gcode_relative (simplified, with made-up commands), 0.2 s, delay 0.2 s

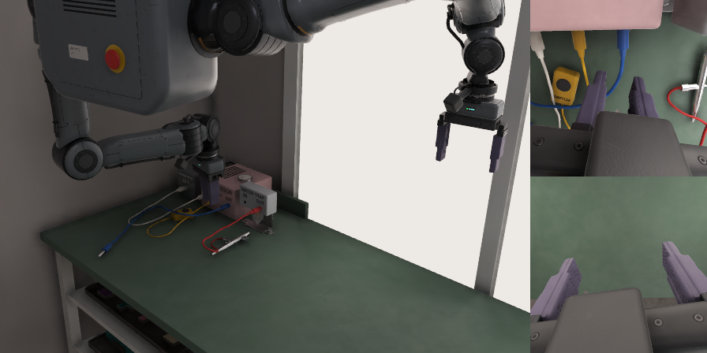R 359 -536 366, 0 0 -100, 0 -100 0, 94. L 402 159 82, 7 -2 -100, -37 -93 -1, 28. Base. Camera -787 -846 784, 76 53 -38, 57 -82 1

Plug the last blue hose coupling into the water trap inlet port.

T2 G91 G1 X-16.5 Y7.2 Z-0.6 A0.4 B0.1 C-8.0 S28.4
